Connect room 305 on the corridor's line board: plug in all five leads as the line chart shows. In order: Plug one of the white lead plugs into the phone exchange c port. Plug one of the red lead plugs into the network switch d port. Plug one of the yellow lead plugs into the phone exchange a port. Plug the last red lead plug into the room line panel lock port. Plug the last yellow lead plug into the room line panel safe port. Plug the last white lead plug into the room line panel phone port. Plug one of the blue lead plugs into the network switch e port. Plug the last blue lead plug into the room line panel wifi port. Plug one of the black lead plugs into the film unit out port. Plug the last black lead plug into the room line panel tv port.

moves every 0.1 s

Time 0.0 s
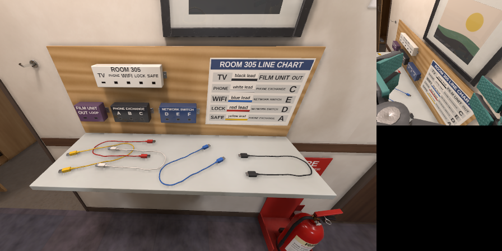C533 R593467324438524575574487566112e651508176 E537533

R499500500
B500500503
B500500511
B500500523
R499500503 B500500535
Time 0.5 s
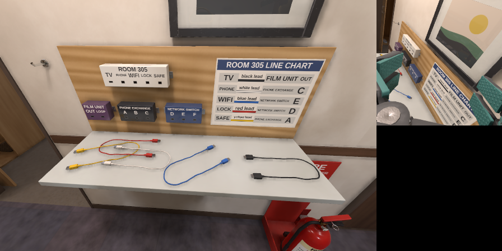C533 R593467324438524575574487566112e651508174 E537533

B500500545
R498500502 B500500554
B500500562
B500500569
B500500574
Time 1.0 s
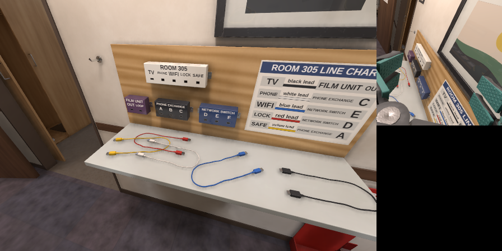C533 R593467325438524575574487566112e651508177 E537533

B500500577
B500500578
B500500578
B500500577
B500500573
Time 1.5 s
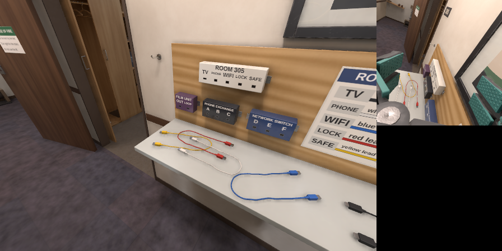C533 R593467325438524575574487566112e650508172 E537533

B500500567
B500500559
B500500551
B500500541
B500500531
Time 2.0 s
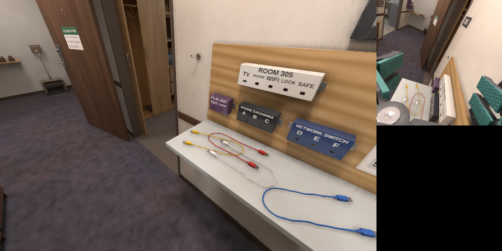C533 R593467325438524575574487566112e651508175 E537533

R500500499 B500500519
B500500508
R501499498
hold
hold
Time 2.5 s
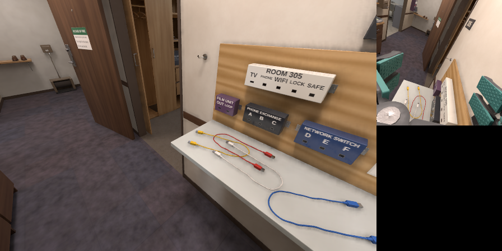C533 R593467324438524575574487566112e651508176 E537533

hold
E492501
E469503
E435505
E403507
E381509
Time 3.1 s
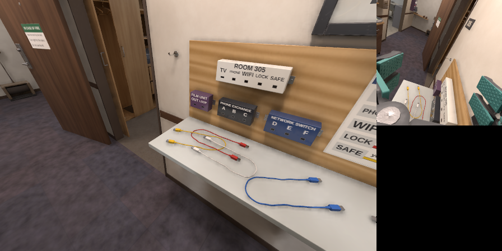C533 R577467338427524564563487577112e658508201 E528533

E376510
E389509
E417507
hold
hold
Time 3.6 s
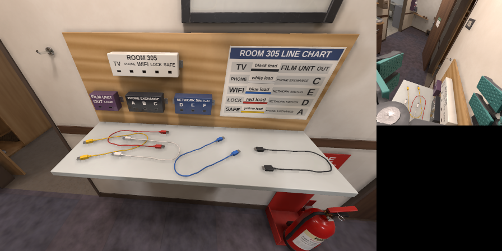C536 R506466363404524514511487599112e649507293 E495536

hold
hold
hold
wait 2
R499499500
R499494500e500494500
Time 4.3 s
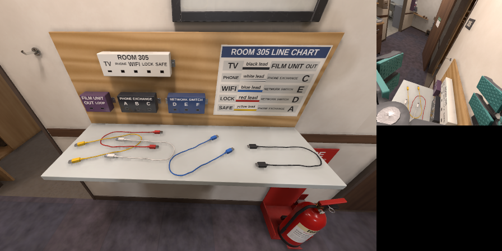C536 R500466363403524509506487599112e646507299 E493536

R499486499e500486500
R499479499e500480500
R499475499e498477500
R499474500e498476500
R499476500e499477500
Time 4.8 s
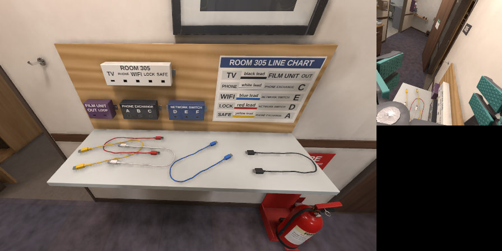C536 R500464363403524509506487599112e645507299 E493536

R499479500e500479500
R499479500e500480500
R500481500e500480500
R499481500e501480500
R499480499e501480500
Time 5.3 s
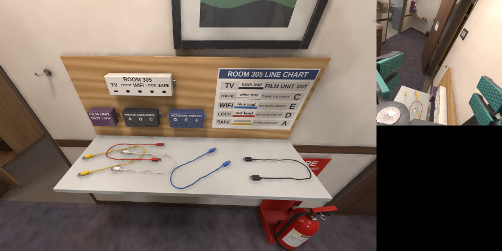C536 R500464363403524509506487599112e645507299 E493536

R499482500e501481500
R499489500e502486500
R500496500
hold
hold
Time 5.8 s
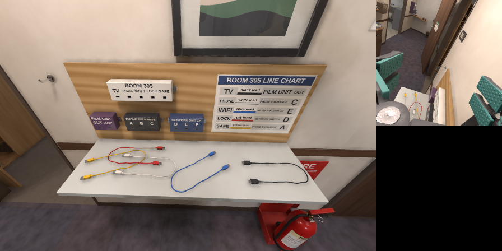C536 R500466363403524509506487599112e646507299 E493536

hold
hold
R498500499
R496502500
R492505502500499499500
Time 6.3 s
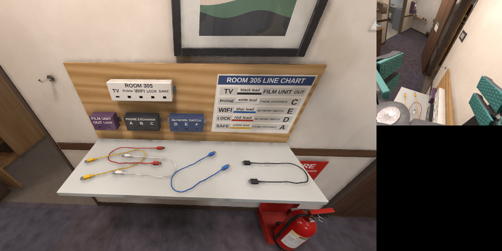C536 R499466363403524509506487599112e645507299 E493536

R485510503499499498500
R479516505499499498500
R473521505499499498500e487490507
R469526506498499497500e484488508
R464532506498498496500e480487511
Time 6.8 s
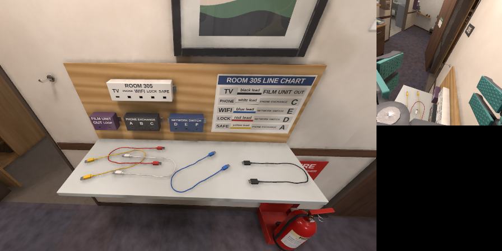C536 R486477366404529506503489599112e639503303 E493536

R460538508498498496500e477487513
R458543508498499495500e474486514
R456549506497499495500e471485516
R456554505497499494500e468485516
R456559504497499494500e466486517
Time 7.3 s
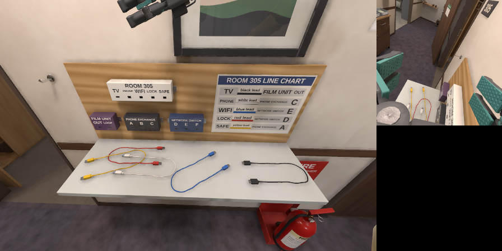C536 R463504370408538502499494600112e624495312 E493536

R457564503498499493500e463487517
R460567501498499493500e461487517
R463570500497500493500e460488516
R466572498498501492500e458489516
R471573496498501491500e458491515
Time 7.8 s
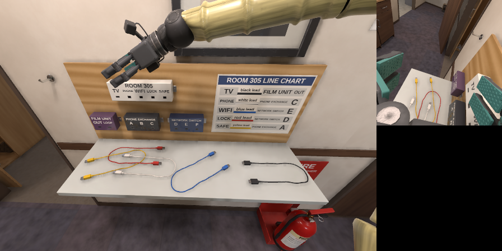C536 R443541370414551499498499600112e603489322 E493536

R475573494498500491500e457492514
R480572494499500491500e457493513
R484570493500501491500e458495511
R489568492500501492500e460496510
R493564491500501492500
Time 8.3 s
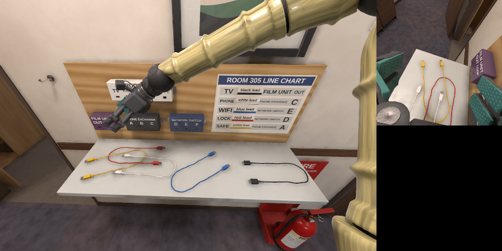C536 R434580366423563498499501600112e581487329 E493536

R496558492500501491500
R499553492500501492500
R501547492501501493500
R503541492501501493500
R503535493501500494500e473498500
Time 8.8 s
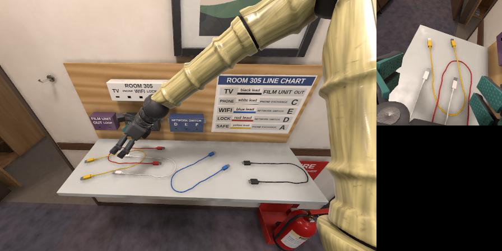C536 R434606362432573499500501600112e564488334 E493536

R503528494501500495500
R503522496500500496500
R503515497500500497500
R502508498
hold
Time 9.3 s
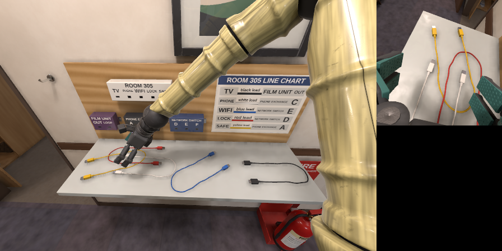C536 R436615360435576500500500600112e557488335 E493536

hold
R499500500
hold
hold
hold
R494502512500501499460
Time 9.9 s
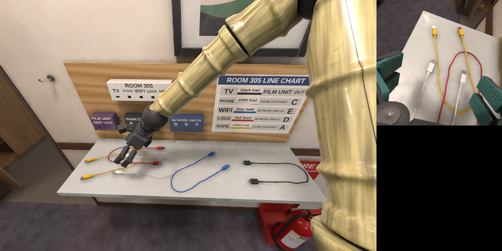C536 R436615360436576500500500600112e557488335 E493536

R488505526500501499460
R482508538500500500460
R481510544500500501464
R483512541501501503500
R487512533501501505500
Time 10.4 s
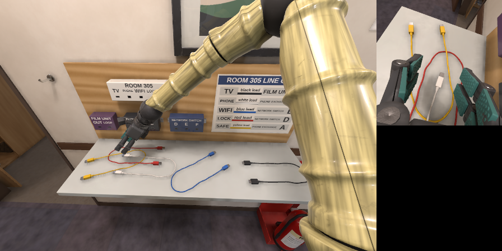C536 R428619377435576500500500600065e549497343 E493536

R492514519
R498514508
R499508501501500501500
hold
hold
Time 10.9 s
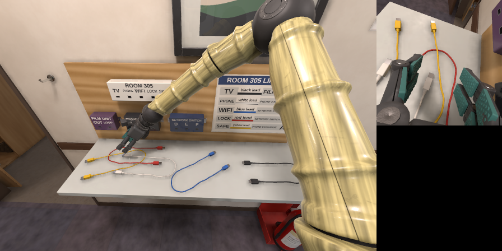C536 R425625384432574501501500600065e550505349 E493536

hold
hold
hold
hold
hold
R500503498500501505463
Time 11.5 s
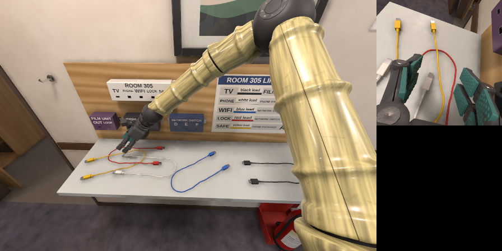C536 R425625384432573501501499600064e550505349 E493536

R500506497500502510500
R503510497500503514500
R503511497500503516500
R502511496500503516500
R502511496500503516500
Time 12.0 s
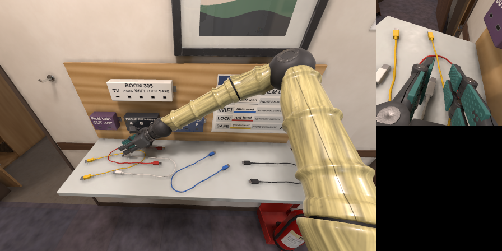C536 R425630382417556505506500600028e574533363 E493536

R503511497501503516500
R504511498501502514500
R503511499501502511500
R501513498500502508500
R501514498500501505500
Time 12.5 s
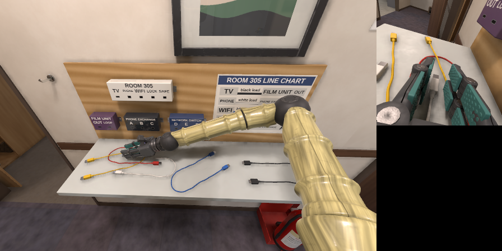C536 R426636381407536509510500599028e592570368 E493536

R500513499500500503500e506526500
R499510499
hold
hold
hold
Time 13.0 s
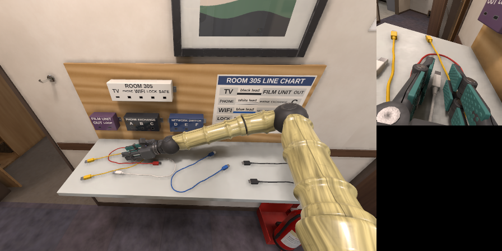C536 R426639381406534509510500599027e593578368 E493536

R498503499
R498501499500500499490
R498500499500500499490
R498500499500500500490
R499500500500500500482
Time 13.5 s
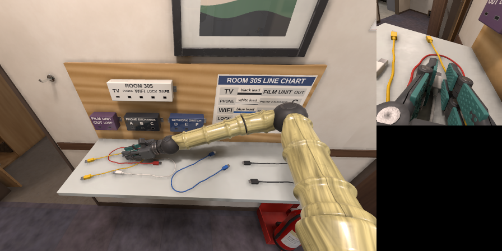C536 R426639380406534509510501599015e593577368 E493536

hold
hold
R500498499
R501487499500501499500
R501476499500503498500
